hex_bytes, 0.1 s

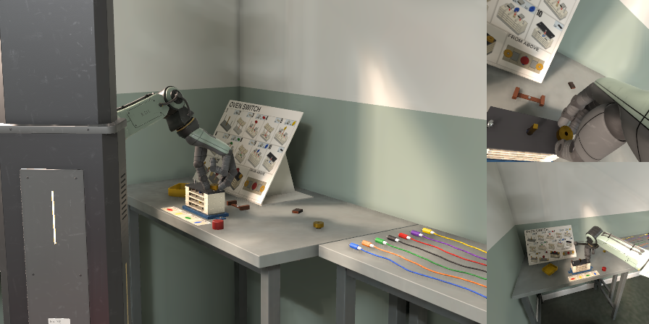R -82 451 2058, 0 100 1, 99 0 17, 19, tips 19 36 149, 32 74 150, 8 74 150, -13 50 71. Base. Camera 545, 0 19 98, 100 0 0

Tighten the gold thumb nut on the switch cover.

8018047FB8007F79A4F69800800800800800800800800800800800800800800800
